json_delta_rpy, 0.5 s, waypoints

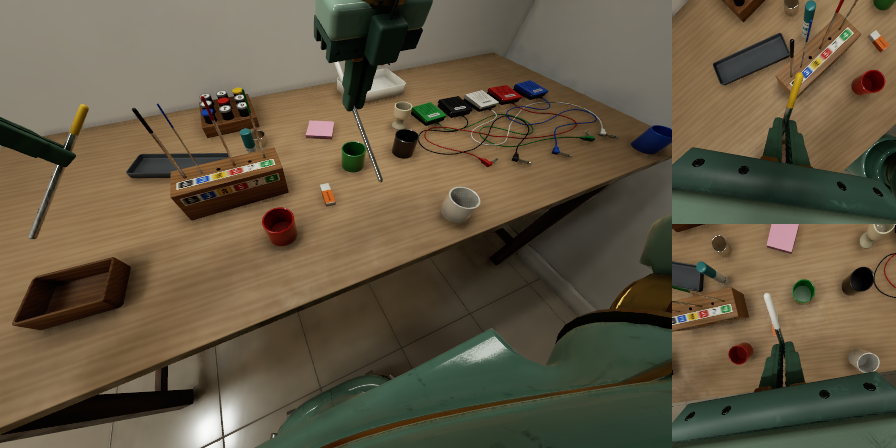R 515 -176 1028, 26 1 -96, 3 -100 -1, 6. L 561 213 1013, 32 -22 -92, -81 -56 -15, 7. Base. Camera 214 -27 1190, 53 -21 -82, -37 -93 0

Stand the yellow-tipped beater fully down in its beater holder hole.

{"right": {"position": {"x": 0.1, "y": 0.0, "z": 0.1}, "grip": 0.00}, "left": {"position": {"x": 1.6, "y": -106.2, "z": 38.6}, "rotation": {"roll": -27.5, "pitch": -16.4, "yaw": 16.3}, "grip": 0.00}, "base": {"forward": -0.1, "left": 0.2, "turn_left": 0.0}}
